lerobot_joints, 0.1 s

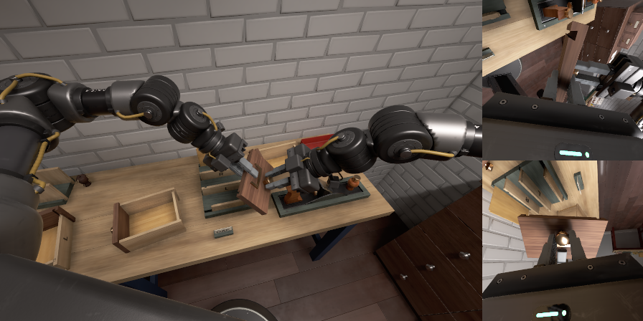R joints 95 31 -101 120 -35 1 -107, 449 4 1148, 0 71 -70, -96 -19 -19, 24. L joints 90 41 -90 122 -45 7 -7, 448 61 1159, -1 -71 -71, 0 -71 71, 18. Torso joints 878. Base. Camera 128 17 1573, 66 14 -74, 21 -98 0
{"right_j1.pos": 95.0, "right_j2.pos": 30.7, "right_j3.pos": -101.0, "right_j4.pos": 119.7, "right_j5.pos": -35.3, "right_j6.pos": 0.5, "right_j7.pos": -106.8, "right_grip.pos": 22, "left_j1.pos": 89.7, "left_j2.pos": 41.3, "left_j3.pos": -90.0, "left_j4.pos": 122.4, "left_j5.pos": -45.3, "left_j6.pos": 6.5, "left_j7.pos": -6.7, "left_grip.pos": 16, "t1.pos": 878.3, "forward.pos": 0.0, "left.pos": 0.0, "turn_left.pos": 0.0}

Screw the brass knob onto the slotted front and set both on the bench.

{"right_j1.pos": 93.7, "right_j2.pos": 31.1, "right_j3.pos": -99.2, "right_j4.pos": 119.8, "right_j5.pos": -36.4, "right_j6.pos": 0.2, "right_j7.pos": -77.4, "right_grip.pos": 0, "left_j1.pos": 89.8, "left_j2.pos": 41.5, "left_j3.pos": -89.9, "left_j4.pos": 122.5, "left_j5.pos": -45.2, "left_j6.pos": 6.6, "left_j7.pos": -6.7, "left_grip.pos": 0, "t1.pos": 877.4, "forward.pos": 0.0, "left.pos": 0.0, "turn_left.pos": 0.0}
